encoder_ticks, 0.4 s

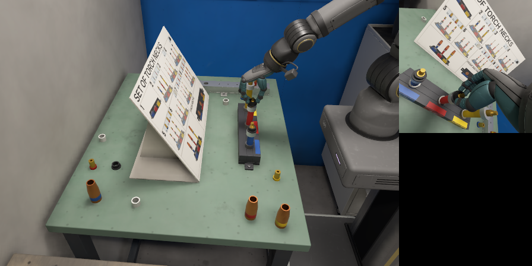R joints -16 -9 -15 136 -27 22 33, 418 -8 138, -6 -2 -100, 98 -19 -6, 14, tips 13 24 105, 20 51 106, 5 51 106. Torso joints 568. Base. Camera 514 737 627, 6 -76 -64, -100 -7 0
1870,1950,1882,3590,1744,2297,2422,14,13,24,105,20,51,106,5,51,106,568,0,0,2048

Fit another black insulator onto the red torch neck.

1931,1944,1946,3637,1594,2221,2581,0,14,33,103,19,46,104,5,47,104,568,0,0,2048
